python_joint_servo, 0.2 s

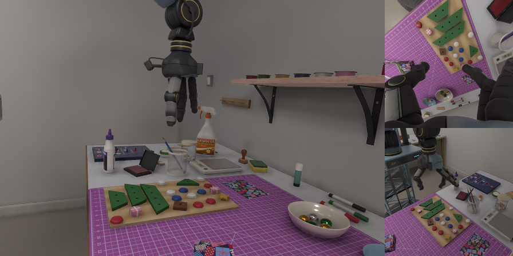R joints 20 22 16 115 -8 44 -51, 625 -65 271, 0 0 -100, 62 78 0, 78, tips 0 -59 176, 30 125 157, 0 43 178, -30 125 157. Torso joints 520. Camera 329 -695 344, 48 86 -15, 88 -48 7
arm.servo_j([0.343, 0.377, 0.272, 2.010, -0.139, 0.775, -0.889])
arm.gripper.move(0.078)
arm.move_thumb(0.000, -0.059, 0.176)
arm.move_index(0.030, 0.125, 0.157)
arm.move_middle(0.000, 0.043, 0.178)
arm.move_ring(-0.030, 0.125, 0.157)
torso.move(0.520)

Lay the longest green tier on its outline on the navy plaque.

arm.servo_j([0.304, 0.397, 0.227, 2.045, -0.130, 0.715, -0.729])
arm.gripper.move(0.060)
arm.move_thumb(0.000, -0.049, 0.176)
arm.move_middle(0.000, 0.031, 0.178)
